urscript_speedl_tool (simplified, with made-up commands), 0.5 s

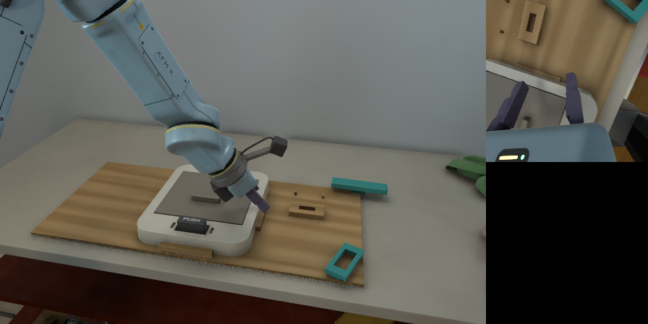R 37 419 642, 58 80 16, 26 0 -97, 57. Base. Camera 507, 0 46 89, 100 -1 0

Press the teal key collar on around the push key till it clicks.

speedl(in_tool([0.059, 0.085, 0.042, 0.25, -0.01, -0.33]), a=5)
rq_move(53)
set_base([0.000, 0.000, 0.000])
